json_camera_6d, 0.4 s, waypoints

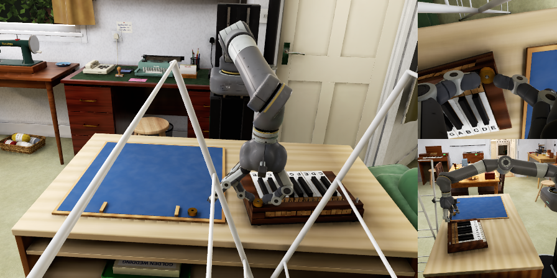R 127 159 869, -3 91 41, -97 -12 19, 18, tips 0 -22 158, 30 115 164, 0 19 160, -30 110 169. Base. Camera 570, 3 -91 -42
{"arm": {"position": [0.127, 0.159, 0.869], "rotation": [-0.223, 0.397, -0.890, -0.974, -0.122, 0.190], "gripper": 0.018, "thumb": [0.000, -0.022, 0.158], "index": [0.030, 0.115, 0.164], "middle": [0.000, 0.019, 0.160], "ring": [-0.030, 0.110, 0.169]}, "base": [0.000, 0.000, 0.000]}

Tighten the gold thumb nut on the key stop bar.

{"arm": {"position": [0.127, 0.160, 0.871], "rotation": [-0.841, 0.197, -0.504, -0.540, -0.365, 0.759], "gripper": 0.003, "thumb": [0.000, -0.014, 0.154], "index": [0.030, 0.102, 0.173], "middle": [0.000, 0.004, 0.152], "ring": [-0.030, 0.105, 0.172]}, "base": [0.000, 0.000, 0.000]}
